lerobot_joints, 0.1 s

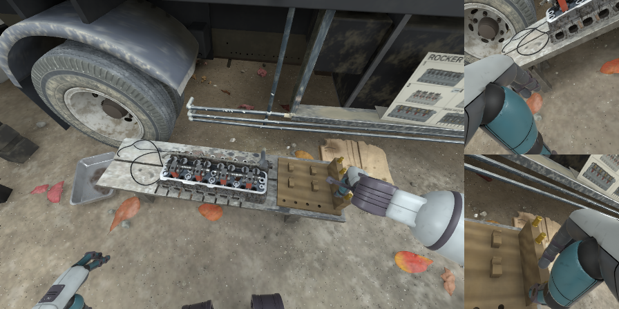R joints 18 73 -20 129 9 -76 102, 502 -461 537, 4 -4 -100, 72 -69 6, 15, tips 21 33 153, 23 83 155, 9 54 93. L joints -28 31 25 135 30 -37 10, 282 423 493, 0 0 -100, -100 0 0, 119, tips 21 13 152, 30 -130 154, 6 -130 154. Torso joints 254. Base. Head -6 55. Camera 257 -7 1190, 57 -6 -82, -10 -100 0
{"right_j1.pos": 18.3, "right_j2.pos": 73.3, "right_j3.pos": -20.2, "right_j4.pos": 129.4, "right_j5.pos": 9.0, "right_j6.pos": -76.2, "right_j7.pos": 101.6, "right_grip.pos": 13, "right_thumb_x.pos": 21.3, "right_thumb_y.pos": 32.8, "right_thumb_z.pos": 153.5, "right_index_x.pos": 22.9, "right_index_y.pos": 82.6, "right_index_z.pos": 154.9, "right_middle_x.pos": 8.6, "right_middle_y.pos": 54.4, "right_middle_z.pos": 92.8, "left_j1.pos": -28.3, "left_j2.pos": 30.7, "left_j3.pos": 24.6, "left_j4.pos": 134.7, "left_j5.pos": 30.3, "left_j6.pos": -37.1, "left_j7.pos": 9.9, "left_grip.pos": 100, "left_thumb_x.pos": 21.4, "left_thumb_y.pos": 13.5, "left_thumb_z.pos": 151.9, "left_index_x.pos": 30.0, "left_index_y.pos": -129.6, "left_index_z.pos": 153.6, "left_middle_x.pos": 5.8, "left_middle_y.pos": -130.1, "left_middle_z.pos": 154.5, "t1.pos": 254.3, "forward.pos": 0.0, "left.pos": 0.0, "turn_left.pos": 0.0, "pan.pos": -5.7, "tilt.pos": 55.3}

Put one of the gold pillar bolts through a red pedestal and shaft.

{"right_j1.pos": 12.0, "right_j2.pos": 78.6, "right_j3.pos": -17.1, "right_j4.pos": 126.9, "right_j5.pos": 9.6, "right_j6.pos": -70.7, "right_j7.pos": 107.1, "right_grip.pos": 13, "right_thumb_x.pos": 21.3, "right_thumb_y.pos": 32.9, "right_thumb_z.pos": 153.5, "right_index_x.pos": 22.7, "right_index_y.pos": 83.1, "right_index_z.pos": 154.9, "right_middle_x.pos": 8.5, "right_middle_y.pos": 54.5, "right_middle_z.pos": 92.8, "left_j1.pos": -28.3, "left_j2.pos": 30.7, "left_j3.pos": 24.7, "left_j4.pos": 134.8, "left_j5.pos": 30.2, "left_j6.pos": -37.2, "left_j7.pos": 10.0, "left_grip.pos": 100, "left_thumb_x.pos": 21.4, "left_thumb_y.pos": 13.5, "left_thumb_z.pos": 151.9, "left_index_x.pos": 30.0, "left_index_y.pos": -129.6, "left_index_z.pos": 153.6, "left_middle_x.pos": 5.8, "left_middle_y.pos": -130.1, "left_middle_z.pos": 154.5, "t1.pos": 253.8, "forward.pos": 0.0, "left.pos": -0.1, "turn_left.pos": 0.0, "pan.pos": -5.7, "tilt.pos": 55.3}
